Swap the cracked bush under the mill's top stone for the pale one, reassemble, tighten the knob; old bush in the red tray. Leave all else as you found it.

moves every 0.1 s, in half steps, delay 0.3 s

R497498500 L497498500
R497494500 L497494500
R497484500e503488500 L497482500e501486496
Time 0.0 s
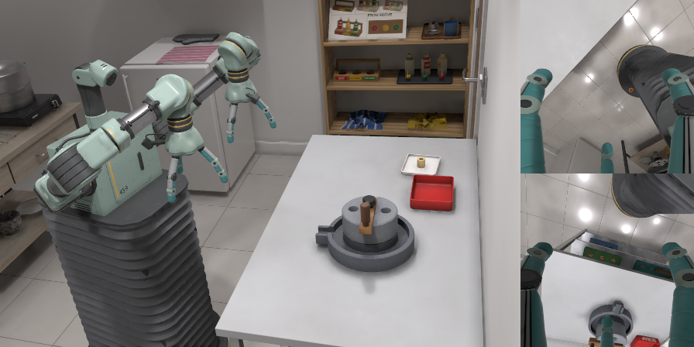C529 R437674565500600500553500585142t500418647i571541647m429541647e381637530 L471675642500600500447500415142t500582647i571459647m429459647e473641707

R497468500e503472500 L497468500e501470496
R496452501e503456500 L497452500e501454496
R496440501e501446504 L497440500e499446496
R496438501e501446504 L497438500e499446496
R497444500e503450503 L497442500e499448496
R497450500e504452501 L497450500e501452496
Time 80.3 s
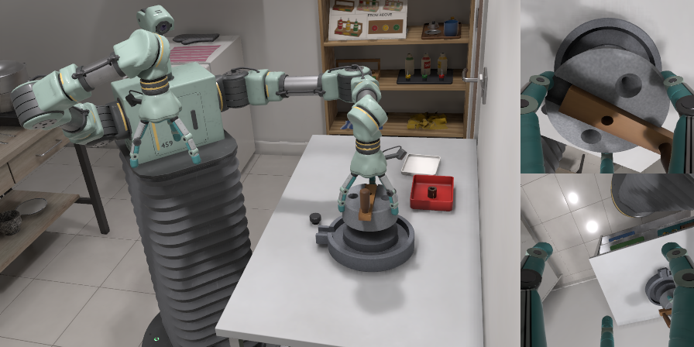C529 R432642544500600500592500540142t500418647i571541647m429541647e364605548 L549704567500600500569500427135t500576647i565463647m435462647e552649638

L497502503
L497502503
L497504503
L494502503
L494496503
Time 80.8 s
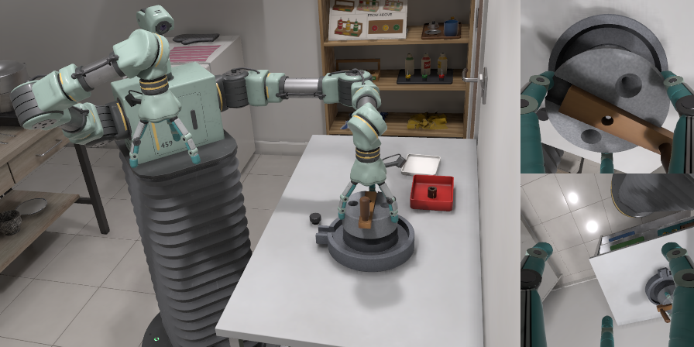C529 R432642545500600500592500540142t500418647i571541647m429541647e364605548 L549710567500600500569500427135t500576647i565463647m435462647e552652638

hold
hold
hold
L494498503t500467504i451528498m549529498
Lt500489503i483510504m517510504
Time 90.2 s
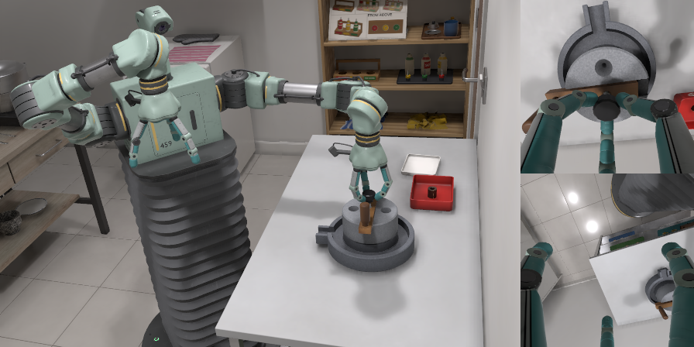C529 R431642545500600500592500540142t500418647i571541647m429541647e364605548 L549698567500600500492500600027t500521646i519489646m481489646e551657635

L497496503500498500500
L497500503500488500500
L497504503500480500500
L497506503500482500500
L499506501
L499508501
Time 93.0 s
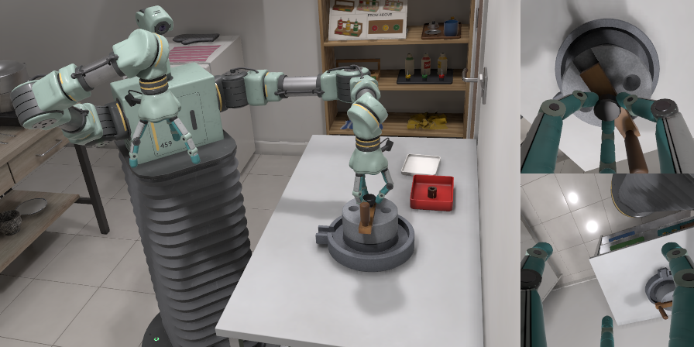C529 R431642545500600500592500540142t500418647i571541647m429541647e364605548 L549702567500600500592500461027t500521646i518489646m480490647e551649637

L497496503499634499500
L497496503499634499500
L496496504500636500500
L497496503500636500500
L497496503500636500500
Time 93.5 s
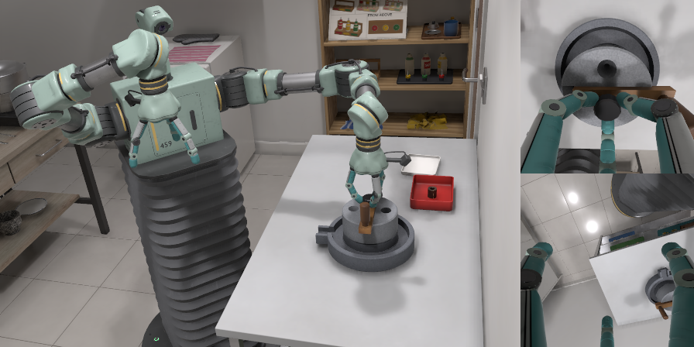C529 R431642545500600500592500540142t500418647i571541647m429541647e364605548 L549702566500600500513500401027t500522646i519489646m480490647e551644637

L497496503500636500500
L497496503500636500500
L497496503500634500500
L497496503500634500500
L497496503500632500500t500490496i489507494m512506494
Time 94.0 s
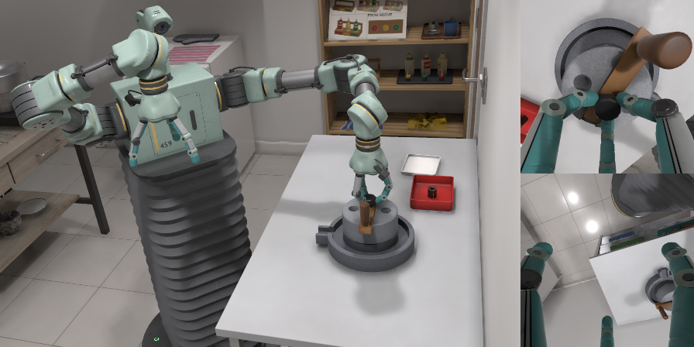C529 R431642545500600500592500540142t500418647i571541647m429541647e364605548 L549702566500600500421500439027t500522646i519490646m481489646e551641638

L497496503500618500500t500497499i496503499m504502499
L497496503500590500500t500501500i501500500m499500500
L497496503500524500500t500502500i501499500m498499500
L497498503500456500500t500503500i502499500m497498500
L499498501500404500500t500504500i503499500m497498500
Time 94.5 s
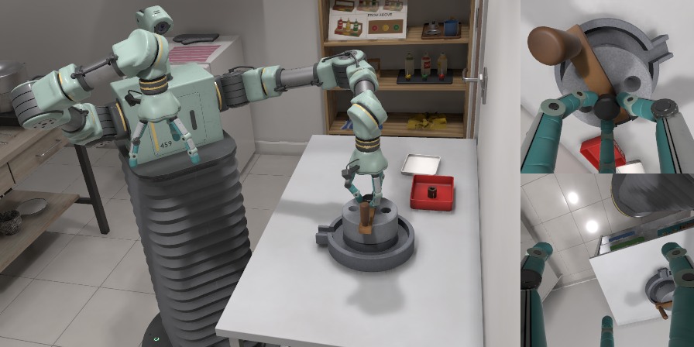C529 R431642545500600500592500540142t500418647i571541647m429541647e364605548 L549702567500600500406500534028t500522646i520489647m481489647e550638637

L499498501500378500500t500504500i504497500m496498500
L497496500500368500500t500503500m497498500
L496496501500366500500t500502500
L497496503500366500500
L497498503500364500500
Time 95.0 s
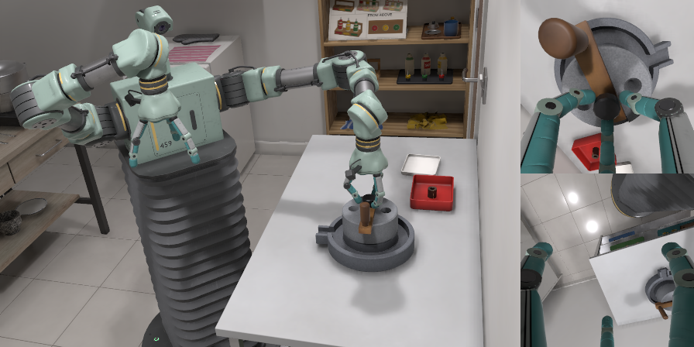C529 R431642545500600500592500540142t500418647i571541647m429541647e364605548 L549702567500600500400500506038t500527647i524487647m477487647e550638637

L499496501501364499500i499500500
L497496500501364499500
L497496500501366499500
L496496501499366499500
L496496501499364499500
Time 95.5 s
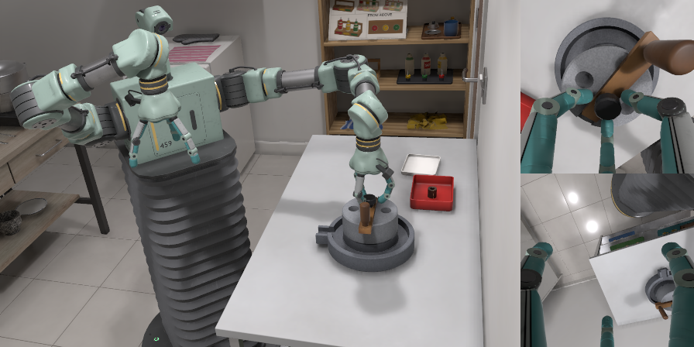C529 R431642545500600500592500540142t500418647i571541647m429541647e364605548 L549702567499600500444500417042t500529647i526485647m475485647e551641638

L496496501500364500500
L497498500500364500500
L497498500500366500500e499526490
L497496500500366500500
L496496501500364500500
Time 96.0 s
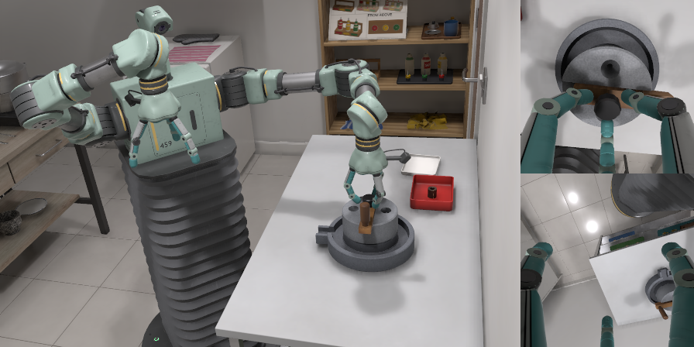C529 R431642545500600500592500540142t500418647i571541647m429541647e364605548 L549702567500600500544500410042t500529647i525485647m475485647e551645638

L497496503500364500500
L496498501500364500500
L499496501500366500500
L497498500500366500500
L497496500500366500500
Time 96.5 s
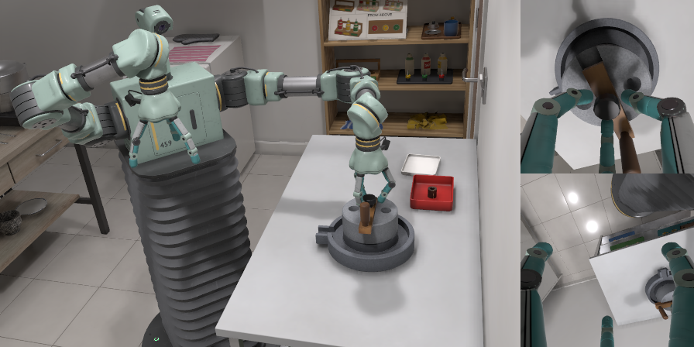C529 R431642545500600500592500540142t500418647i571541647m429541647e364605548 L549702566500600500600500492042t500529647i525485647m475485647e551650637

L496498501500364500500
L496496501500364500500
L497496503500366500500t500496500i496503500m504502500
L499496501500376500500t500488500i489507500m511506500
L499496501500392500500t500488500i489507500m511506500
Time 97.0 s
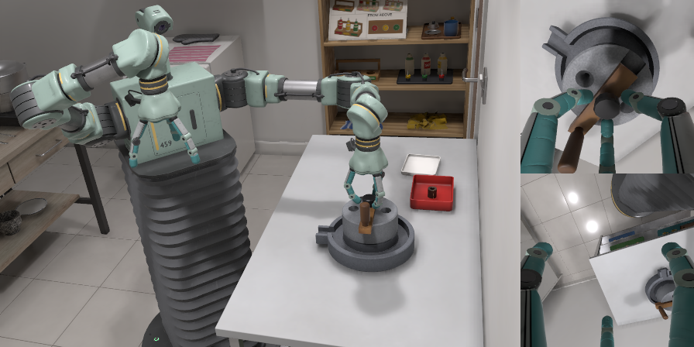C529 R431642545500600500592500540142t500418647i571541647m429541647e364605548 L549701566500600500557500582042t500529647i525485647m475485647e551654636

L497498500500428500500t500493500
Lt500496497i492503495m505504496
L497500500500490500500t500491494i486507491m511508492
Lt500486493i482509489m516510490
Lt500491496i488506494m510506495
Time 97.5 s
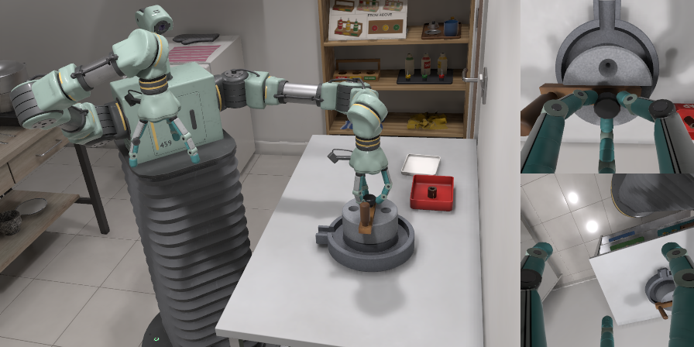C529 R431642545500600500592500540142t500418647i571541647m429541647e364605548 L549701566500600500473500596029t500522648i520489649m481488649e551658635

L497496503500506500500m510505495
L497496503500538500500
L497496500500574500500
L497496500500606500500
L499496501500624500500
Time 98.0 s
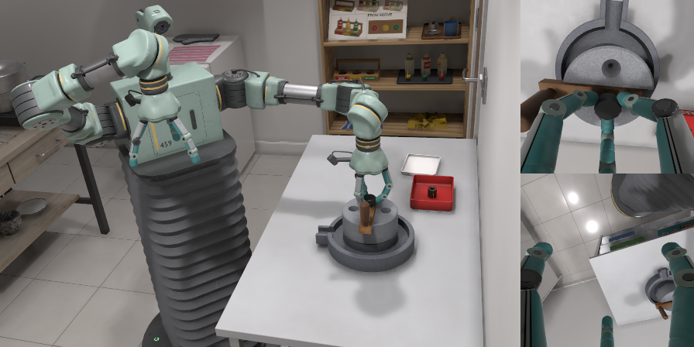C529 R431642545500600500592500540142t500418647i571541647m429541647e364605548 L549702566500600500469500595028t500523646i519489647m481490646e551659635

L499496501500632500500t500490496i489508494m512505495
L499496501499634499500
L499496501499634499500t500489495i487509493m513506494
L499496501500636500500t500488495i485510492m514507493
L499496501500636500500i484511491m515508492
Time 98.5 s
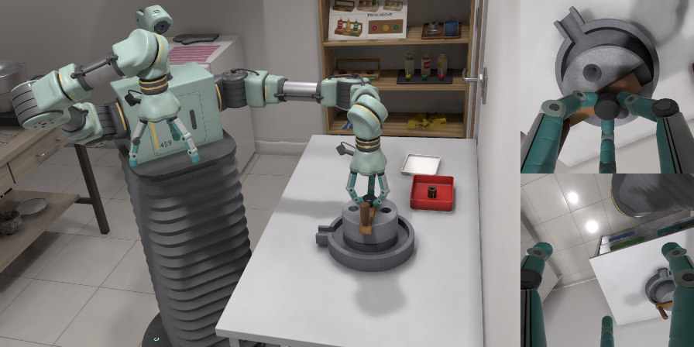C529 R431642545500600500592500540142t500418647i571541647m429541647e364605548 L549702566500600500544500590028t500522646i519489647m481490646e551655636

L499496501500636500500
L499496501500636500500t500488495e497488494
L499496501500636500500
L497496500500634500500
L499496501500634500500
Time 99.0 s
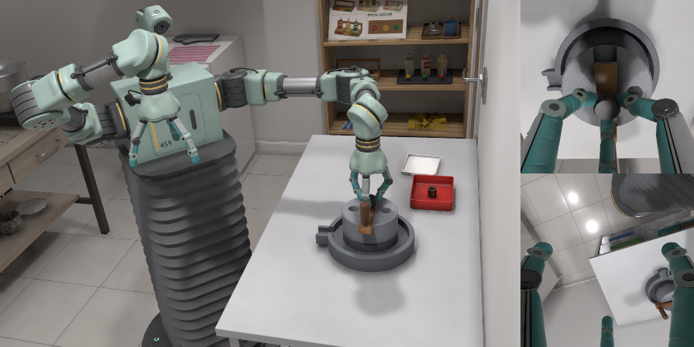C529 R431642545500600500592500540142t500418647i571541647m429541647e364605548 L549702566500600500600500508027t500522646i519489647m482489646e551650637

L497496500499636499500
L499496501499636501500
L499496501499636501500
L497496500500636500500
L497496500499636499500
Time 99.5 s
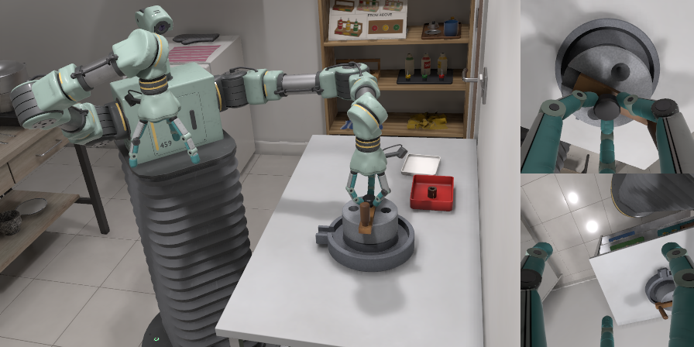C529 R431642545500600500592500540142t500418647i571541647m429541647e364605548 L549702566500600500557500418027t500522646i519489646m481489646e551646637

L497496500499636499500
L497496500500634500500
L497496500500634500500i486512492
L497496500500636500500
L497496500500636500500
